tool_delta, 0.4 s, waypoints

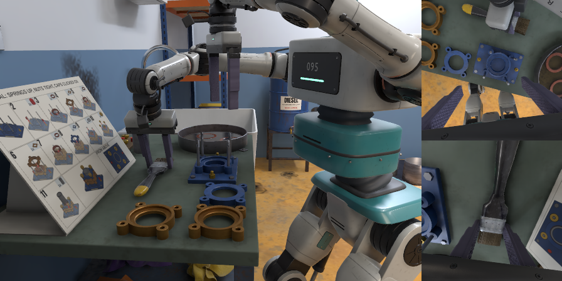R -154 313 884, 5 94 34, -99 1 13, 50. L 29 127 835, 0 100 0, -30 0 95, 128. Base. Camera 331, -1 27 96, 100 2 0

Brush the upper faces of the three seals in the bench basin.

R501500502500500499516 L500499500 B500500500
